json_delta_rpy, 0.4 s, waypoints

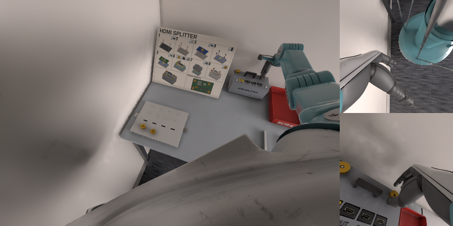R 412 -758 950, -1 2 -100, 57 -82 -2, 24, tips 12 17 125, 15 69 125, 6 44 74. L -23 257 644, -71 0 -70, -70 3 71, 96, tips 15 12 123, 21 -106 124, 4 -106 125. Base. Head -26 57. Camera 94 -29 1480, 49 -23 -84, -43 -90 0

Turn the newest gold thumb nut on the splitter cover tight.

{"right": {"position": {"x": -8.9, "y": 22.0, "z": -0.5}, "rotation": {"roll": -0.2, "pitch": -0.2, "yaw": -0.1}, "grip": 0.15, "thumb": {"thumb_x": 3.9, "thumb_y": 9.4, "thumb_z": -0.9}, "index": {"index_x": -0.2, "index_y": -0.5, "index_z": 0.0}, "middle": {"middle_x": -0.1, "middle_y": 0.0, "middle_z": 0.1}}, "left": {"position": {"x": 0.2, "y": -0.3, "z": 0.1}}, "base": {"forward": 0.2, "left": -0.1, "turn_left": 0.0}, "head": {"pan": 0.1, "tilt": 0.0}}
